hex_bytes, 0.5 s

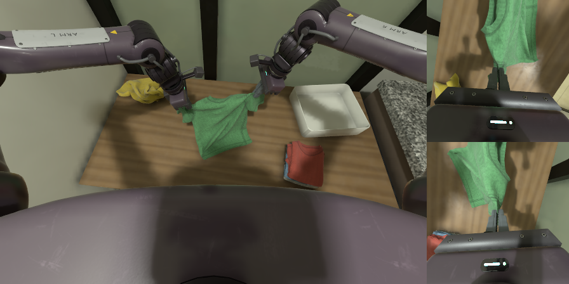R 162 500 443, -27 96 11, -13 -15 98, 3. L -94 523 407, 21 96 16, 16 13 -98, 3. Base. Head 0 64. Camera 721, 0 90 43, 100 0 0

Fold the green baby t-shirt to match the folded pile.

80F7F95D077182D8EDFF48C26D45AC80989B938FFF800800800800800
